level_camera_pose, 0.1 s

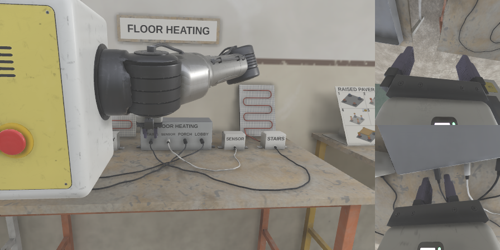R -141 255 916, -3 91 42, 100 0 8, 29. L -686 24 712, 0 100 0, 100 0 8, 94. Base. Camera 342, 0 23 97, 100 -2 0
R465564479497591542600500508029 L329506428500600500600500508094 B500500500

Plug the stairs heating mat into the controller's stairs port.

R465554473497591542600500508057
